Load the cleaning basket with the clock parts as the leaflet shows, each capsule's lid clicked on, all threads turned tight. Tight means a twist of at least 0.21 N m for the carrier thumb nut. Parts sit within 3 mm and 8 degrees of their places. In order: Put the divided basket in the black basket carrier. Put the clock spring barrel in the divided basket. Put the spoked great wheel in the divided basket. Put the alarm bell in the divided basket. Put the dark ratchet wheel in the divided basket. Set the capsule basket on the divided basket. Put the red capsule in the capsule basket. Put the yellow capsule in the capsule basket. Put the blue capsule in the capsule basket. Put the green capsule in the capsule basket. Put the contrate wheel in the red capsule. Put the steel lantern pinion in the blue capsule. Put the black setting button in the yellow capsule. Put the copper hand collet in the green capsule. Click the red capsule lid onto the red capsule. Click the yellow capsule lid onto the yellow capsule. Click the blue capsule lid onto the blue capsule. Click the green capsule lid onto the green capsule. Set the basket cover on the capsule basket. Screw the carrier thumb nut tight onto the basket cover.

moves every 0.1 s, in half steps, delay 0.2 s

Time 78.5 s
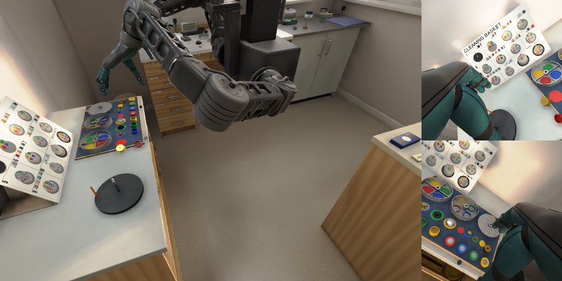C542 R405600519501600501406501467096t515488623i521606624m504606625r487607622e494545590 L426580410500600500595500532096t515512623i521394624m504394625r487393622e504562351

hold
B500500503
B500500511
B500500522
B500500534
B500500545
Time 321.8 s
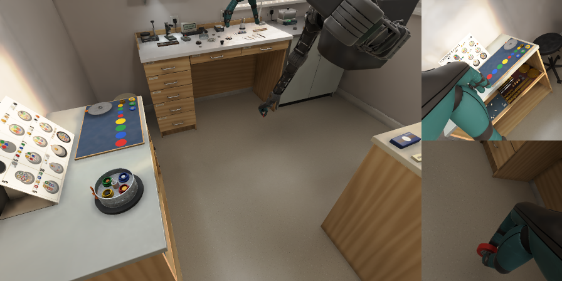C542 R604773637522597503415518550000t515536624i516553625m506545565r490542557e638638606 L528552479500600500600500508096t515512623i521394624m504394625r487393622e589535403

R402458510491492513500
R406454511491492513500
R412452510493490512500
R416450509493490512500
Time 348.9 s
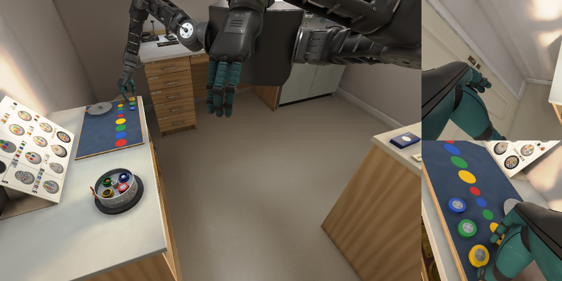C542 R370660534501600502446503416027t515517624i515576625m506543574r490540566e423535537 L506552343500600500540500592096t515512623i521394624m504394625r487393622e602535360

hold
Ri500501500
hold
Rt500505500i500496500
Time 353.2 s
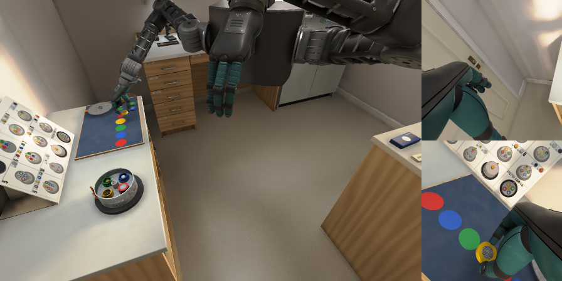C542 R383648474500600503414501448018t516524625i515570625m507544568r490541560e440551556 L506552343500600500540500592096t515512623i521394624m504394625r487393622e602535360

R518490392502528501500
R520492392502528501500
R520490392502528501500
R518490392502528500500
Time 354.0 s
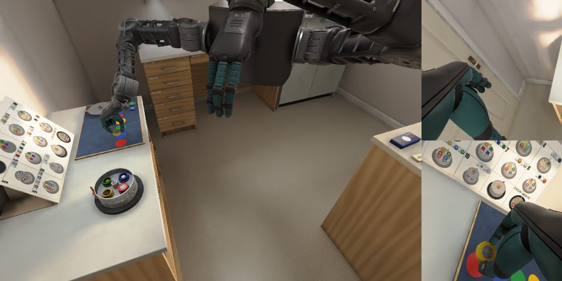C542 R391643428500600506401501487018t516524625i515570625m507544568r490541560e404567519 L506552343500600500540500592096t515512623i521394624m504394625r487393622e602535360

R520490392502526500500e481496356
R520490392500526500500e495490357
R518488392500526502500e507490364
R518490392502524501500e519498370
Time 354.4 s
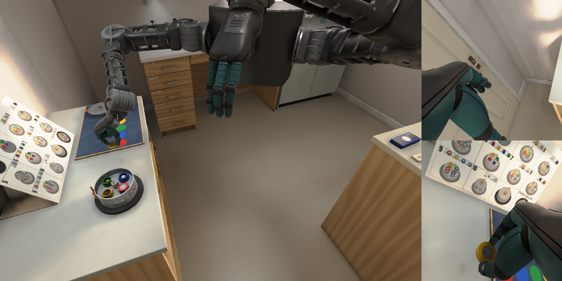C542 R395641405501600507400500508018t516524625i515570625m507544568r490541560e397567488 L506552343500600500540500592096t515512623i521394624m504394625r487393622e602535360

R518490392502524501500e529498375
R519490394500524500500
R518490392500522502500
R519492394500520502500
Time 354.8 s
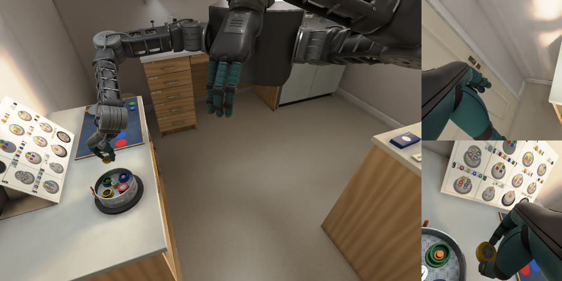C542 R399639382501600508404499526018t516524625i515570625m507544568r490541560e400566460 L506552343500600500540500592096t515512623i521394624m504394625r487393622e602535360

R518504401500516500500
R513528420500512500500
R507544447
R502548477
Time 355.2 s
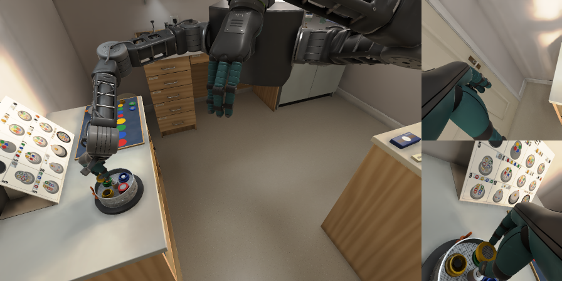C542 R403639361502600509408499539018t516524625i515570625m507544568r490541560e412568437 L506552343500600500540500592096t515512623i521394624m504394625r487393622e602535360

R499538494e512512489
hold
hold
hold
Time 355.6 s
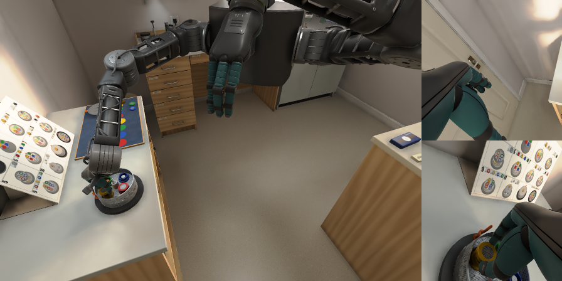C542 R404648356502600509409498541018t516524625i515570625m507544568r490541560e420573429 L506552343500600500540500592096t515512623i521394624m504394625r487393622e602535360

hold
hold
R502504501
R503506503t499507499
R503508503
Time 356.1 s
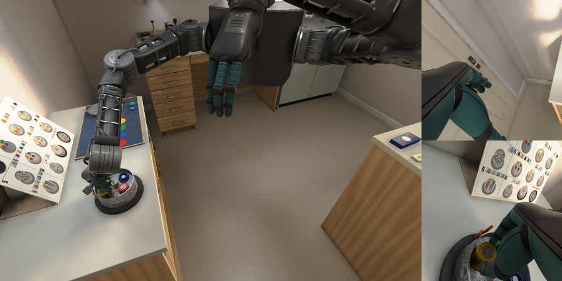C542 R404648356502600508409498541018t516524625i515570625m507544568r490541560e420573429 L506552343500600500540500592096t515512623i521394624m504394625r487393622e602535360

R500506502
R500506500
R500508500
R500506502496500501500
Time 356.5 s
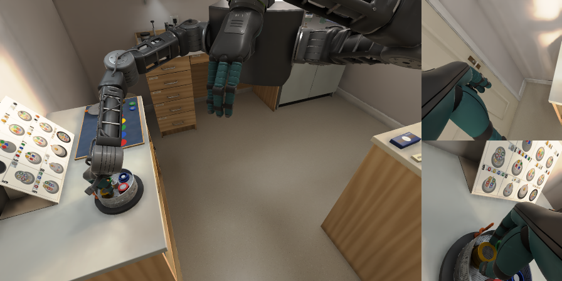C542 R404649356502600508409498540018t515523625i515570625m507544568r490541560e419574429 L506552343500600500540500592096t515512623i521394624m504394625r487393622e602535360

R503504503493500504500
R501504504491502504500
R503504503491500504500
hold
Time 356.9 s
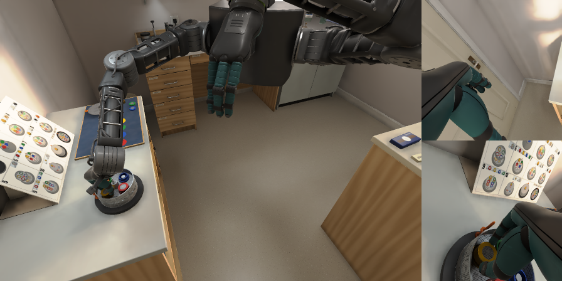C542 R405651357501600506409498541018t515523625i515570625m507544568r490541560e418574430 L506552343500600500540500592096t515512623i521394624m504394625r487393622e602535360

R500502502498500500500
hold
hold
R500504500t502515497i502485497
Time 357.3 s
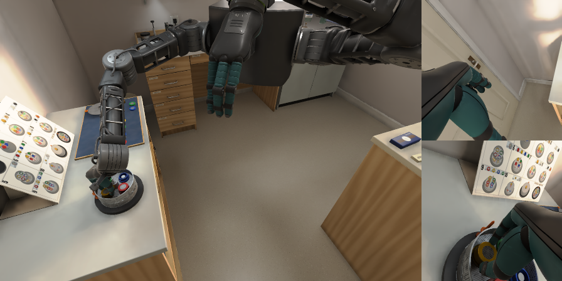C542 R405651357499600501409498541018t515524625i515570625m507544568r490541560e417574432 L506552343500600500540500592096t515512623i521394624m504394625r487393622e602535360

R500508500t504526492i504475492
R500510500t505536486i506466486m500500498r499501498
R500514500i506466486m500500497
R500518500i506466486r500501497
R502520501500500500500m500501497
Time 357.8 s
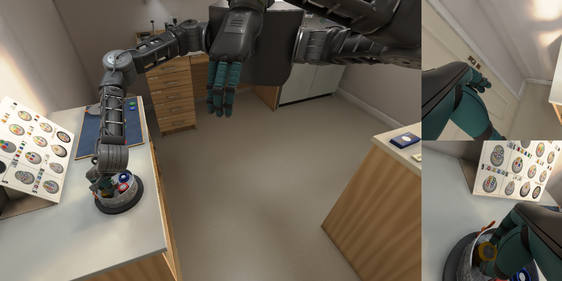C542 R404651357499600501409498541016t515525624i514569625m507544566r490542559e417574432 L506552343500600500540500592096t515512623i521394624m504394625r487393622e602535360

hold
R503518503
Rt504535486r500500499
hold
R503516503t503527491i505473491
R503508503t501509498i501491498
